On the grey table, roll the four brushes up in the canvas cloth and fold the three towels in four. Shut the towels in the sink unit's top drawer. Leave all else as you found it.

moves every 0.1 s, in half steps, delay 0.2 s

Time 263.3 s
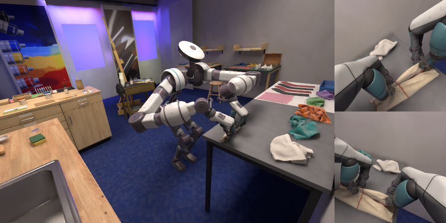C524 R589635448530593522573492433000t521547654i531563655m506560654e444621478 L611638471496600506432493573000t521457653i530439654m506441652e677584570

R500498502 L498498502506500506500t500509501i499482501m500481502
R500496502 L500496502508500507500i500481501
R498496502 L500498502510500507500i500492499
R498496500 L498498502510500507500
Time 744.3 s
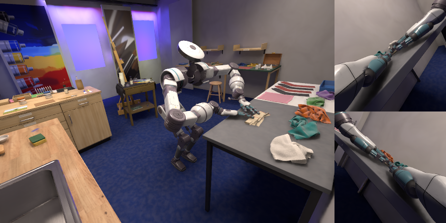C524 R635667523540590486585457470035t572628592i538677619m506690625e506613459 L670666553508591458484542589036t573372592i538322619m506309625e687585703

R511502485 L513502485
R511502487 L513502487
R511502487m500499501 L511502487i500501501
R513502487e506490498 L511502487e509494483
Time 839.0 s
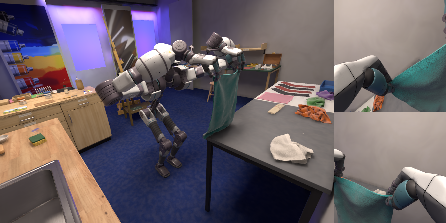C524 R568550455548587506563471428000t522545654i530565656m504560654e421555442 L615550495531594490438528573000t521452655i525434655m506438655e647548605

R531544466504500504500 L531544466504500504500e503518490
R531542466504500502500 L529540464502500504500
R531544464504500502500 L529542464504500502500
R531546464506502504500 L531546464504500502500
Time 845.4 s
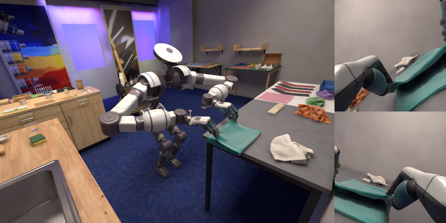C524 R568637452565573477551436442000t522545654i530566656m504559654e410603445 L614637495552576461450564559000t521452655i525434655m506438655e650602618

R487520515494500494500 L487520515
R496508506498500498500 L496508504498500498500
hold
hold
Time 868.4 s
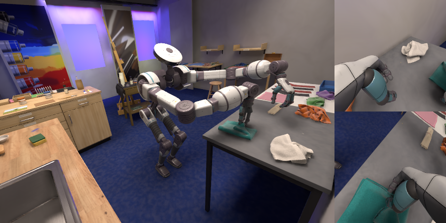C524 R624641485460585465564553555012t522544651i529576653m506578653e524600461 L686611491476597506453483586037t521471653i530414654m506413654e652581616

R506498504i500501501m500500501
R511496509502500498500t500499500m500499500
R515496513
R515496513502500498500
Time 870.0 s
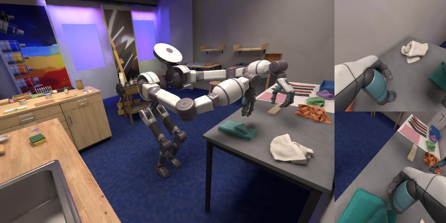C524 R630625490471593475570538560022t521537653i529579655m506579654e525597461 L686611491476597506453483586037t521471653i530414654m506413654e652581616

R500500498t500499500i500501500 Lt500501500i500499500m500499500
R490492475502506498500t500496500i500504500m500504500 L492502497500512498500t500505500i500495500m500496500
R476480444506514498500t500493500i500508500m500507500 L480502493502526498500t500508500i500492500m500492500
R465474423508520497500 L475504488504532496500t500510500i499490500m500490500
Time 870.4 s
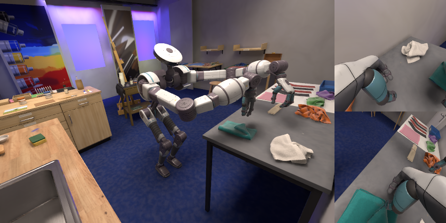C524 R630625489472593476570537560023t521536653i529580655m506580654e525596461 L686611491476597507453483587038t521471653i530413654m506412654e652581616

R464474419508520497500t500496500 L471502486504534496500t500511500i499490500m500489500
R464474421506520496500e450492466 L473502488504536496500t500511500i500490500m500490500
R465472423506520498500e452488470 L475502492504536498500t500511500i500489500m500490500e498494476
R465472425508520497500e456492473 L475504492504534498500t500511500i500489500m500489500
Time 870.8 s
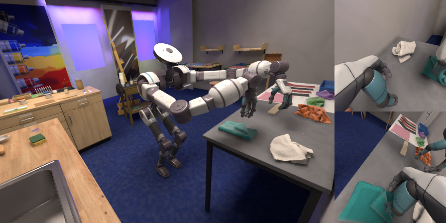C524 R623620474471595485579532552036t521530653i529587655m506586654e516597455 L681612489481597514474481595063t521483653i530400654m506400654e652582612

R465474423508518497500e456494475 L473502490504534496500t500511500i500489500m500489500
R466476421508518497500e458492477 L473504490504534496500t500510500i500491500m500491500
R467474423508520497500 L473504488504534498500m500494500
R475484426508524497500 L475504490504534498500
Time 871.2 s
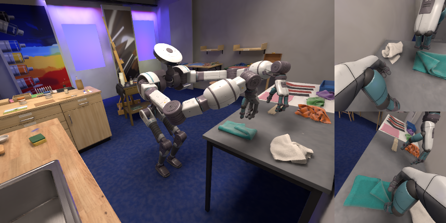C524 R615613457472596495587527541037t521529653i529587655m506586654e504594448 L675613488489597521501479598094t521499653i530385655m506385654e651581605

R485498427508528495500 L475504492504534498500
R491504429509530493500 L473504492504534496500
R493504429509530491500 L473504492504534496500
R493504429511530491500 L465504489502536498500
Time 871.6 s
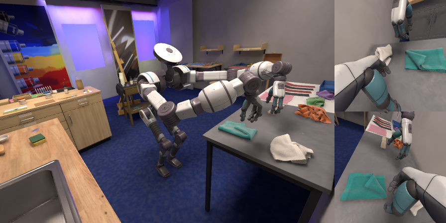C524 R612612444475597505593522528037t521529653i529587655m506586654e499595445 L671613486496597525522476595099t521502653i530383655m506382654e650581601

R491506429511530491500 L457504491500538498500
R491506429511530491500 L450508492498538498500e497504488
R493504429509530491500 L448508492498536498500e497504488
R491504429509530491500 L448508492498536500500e497504486
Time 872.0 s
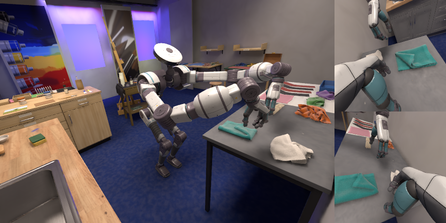C524 R610613428485597519599514505037t521529653i529587655m506586654e492598443 L662615484506597525548475584099t521502653i530383655m506382654e649582595

R493506433509530491500e475502490 L448508492498536500500
R495506454506520494500e482500495 L450510492498536500500
R497500480 L450508492498536500500
L450508494498538500500
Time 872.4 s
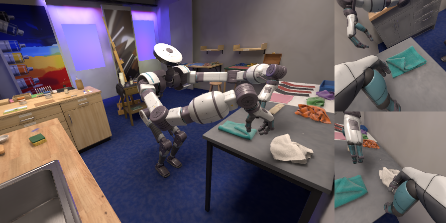C524 R609614415495596527599509487037t521529653i529587655m506586654e487598441 L652616482514597521568476569099t521502653i530383655m506382654e648583592

L450508492498538498500
L448508492498536498500
L448508492500536500500
L450508492500538500500
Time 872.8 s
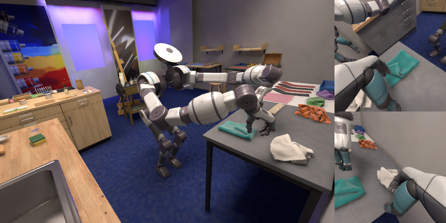C524 R610614415495596527599509486037t521529653i529587655m506586654e487599442 L643618481519597515583475551099t521502653i530383655m506382654e647585589

R500500500 L450508492498538498500
L450510494498536498500e493502479
L450508492498536500500e492500475
L450508492498536500500e492500477
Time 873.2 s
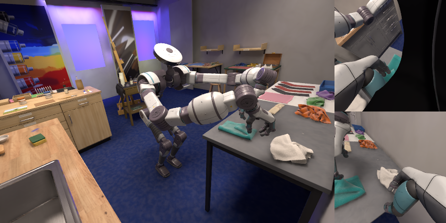C524 R609614415495596527599509486037t521529653i529587655m506586654e487599441 L632619479524597508593475527099t521502653i530383655m506382654e646587585

L452508493498536498500
L456516493500536498500
L465524491500532500500
L469530492500530502500
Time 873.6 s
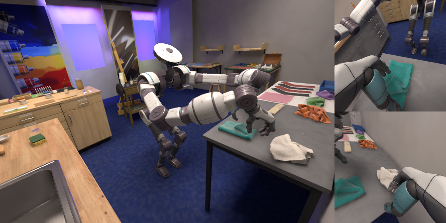C524 R609614415495596527599509486037t521529653i529587655m506586654e487599441 L622621477526596500596474502099t521502653i530383655m506382654e644587580

L471532492500530500500
L480536495500522500500
L492544497
L500552500e500520504
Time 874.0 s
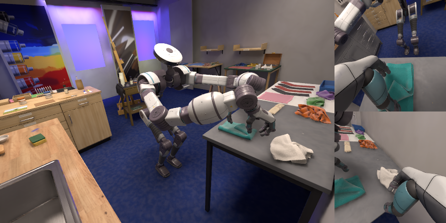C524 R609614415495596527599509486037t521529653i529587655m506586654e487599441 L615628475525597494594474480099t521502653i530383655m506382654e642591574

L502552500
L500534500
hold
hold
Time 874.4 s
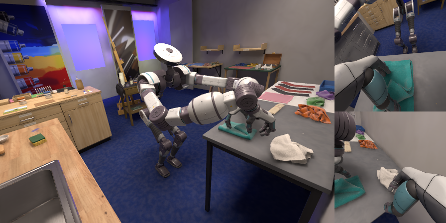C524 R609614415495596527599509486037t521529653i529587655m506586654e487599441 L616638475525597494594474479099t521502653i530383655m506382654e641594575

hold
L508504501
L514508503
L518510503
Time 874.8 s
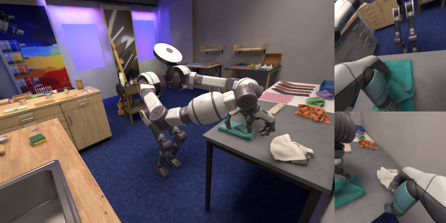C524 R609614415495596527599509486037t521529653i529587655m506586654e487599441 L615638475525597494594474479099t521502653i530382655m506382654e641596575

L518508503
L520506501502498502500
L522504500502496506500
L524504498501496508500m500501500
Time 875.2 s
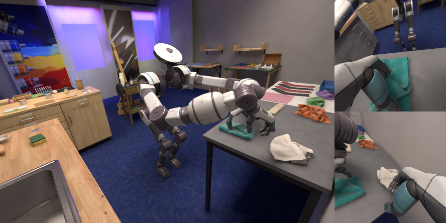C524 R609614415495596527599509486037t521529653i529587655m506586654e487599441 L619640476525597494594475479100t521502653i530382654m506382654e642596576

L526504498501496508500
L524504496502494506500
L524504496502494506500
L524500496
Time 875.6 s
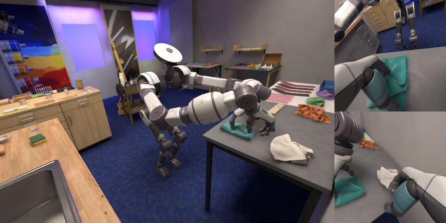C524 R609614415495596527599509486037t521529653i529587655m506586654e487599441 L624641475519598497597481483100t521502653i530382654m506382654e641597576

L528496496i500501500
L527492494m501502500
L527492494
L527490494m500500501e499486490
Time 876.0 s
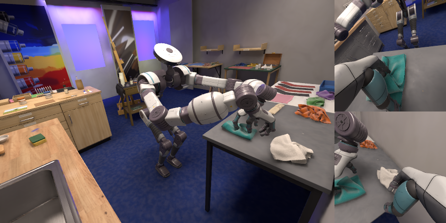C524 R609614415495596527599509486037t521529653i529587655m506586654e487599441 L629640475517599497597483484100t521502653i530382654m506382654e641597576

L529490494500500500500m499499500e498486494
L528490496500494504500e500488496
L530494498500490506500
L532494500501488508500
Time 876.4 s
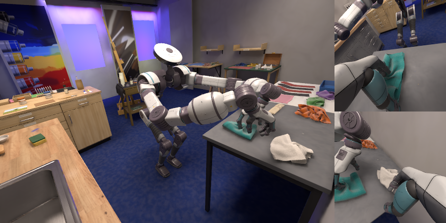C524 R609614415495596527599509486037t521529653i529587655m506586654e487599441 L635638473516599498598484485099t521502653i530383654m506382654e641595574

L530494500501488510500
L530494500501488510500
L528494500499488508500
L518496501500492504500
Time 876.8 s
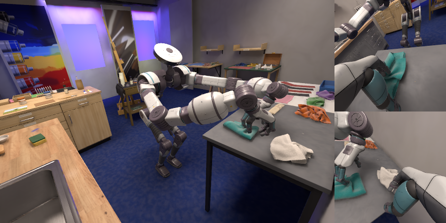C524 R609614415495596527599509486037t521529653i529587655m506586654e487599441 L641637473510600499599490493099t521502653i530383654m505382654e641594574

hold
hold
hold
hold
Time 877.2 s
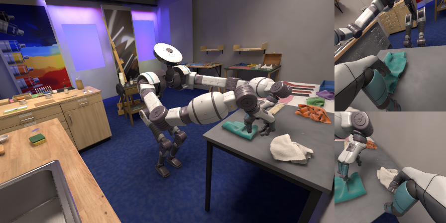C524 R609614415495596527599509486037t521529653i529587655m506586654e487599441 L644636474507600500600493497099t521502653i530383654m505382654e641595574

hold
L494488504500488498500i500501500m500501500
L487476507500478496500t500496500i500505500m500504500
L483470513500472494500t500493500i500508500m500508500
L483470513500472494500t500490500i500510500m500510500
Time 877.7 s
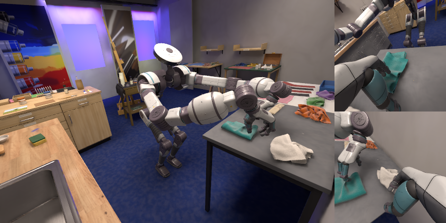C524 R609614415495596527599509486037t521529653i529587655m506586654e487599441 L643635474508600500600492503099t521502653i530383654m505382654e642594576

L485472511500474494500t500489500i500510500m500511500e515486535
L483474511500474496500t500489500i500510500m500511500e515482535
L479484513500470498500t500490500i500511500m500511500e515492539
L477492514500466500500t500490500i500511500m500510500e513504543
